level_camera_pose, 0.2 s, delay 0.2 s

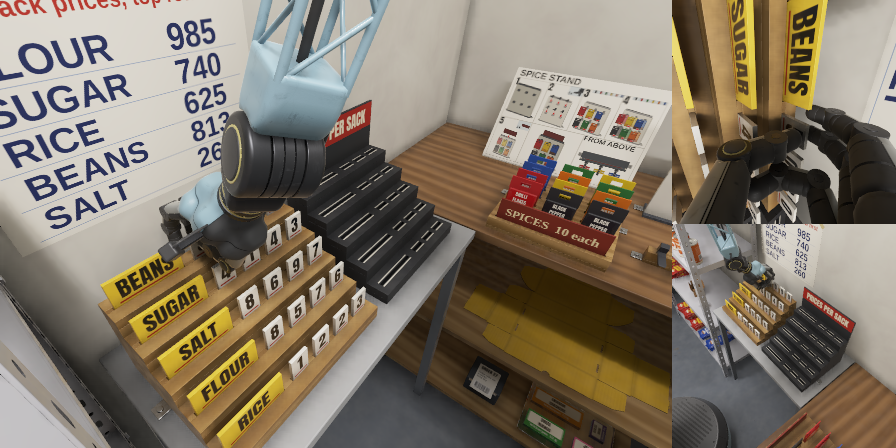R -202 375 431, -50 77 40, -60 -64 48, 4, tips 0 10 162, 30 37 178, 0 37 178, -30 -25 119. Camera 1364, 0 61 80, 100 -1 0
R449594358450577540440436548004t500500500i500500500m500500500r500500500

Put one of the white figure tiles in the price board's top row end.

R450594358450577540440436548000i500496500m500494501
